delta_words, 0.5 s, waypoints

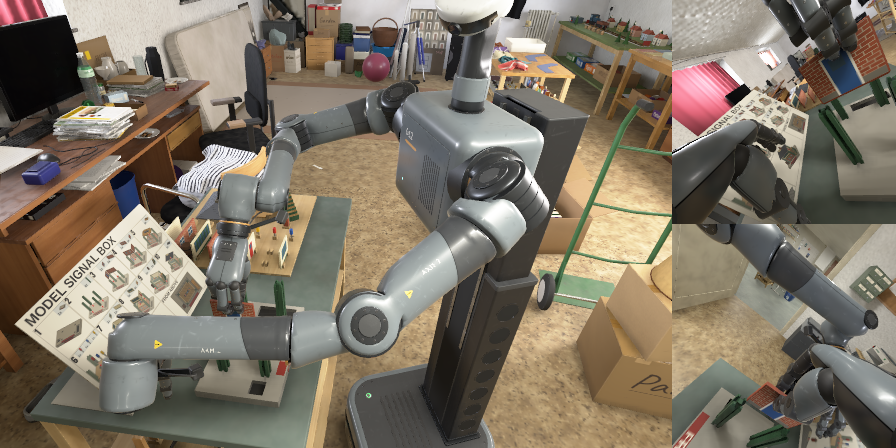R -190 584 565, -2 100 -4, -16 -4 -99, 1, tips 17 38 124, 24 55 125, 6 56 124, -14 43 56. L -332 675 492, -10 96 25, 34 27 -90, 96, tips 17 13 122, 29 -106 123, 6 -107 125, -18 -107 121. Base. Camera 829, 1 57 82, 100 -1 0

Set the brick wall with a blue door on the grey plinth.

R left 1 down 13 away 3 cw 1 tipleft 1 close 1t501511497i500495498m500496498r500500500 L right 0 B500500500
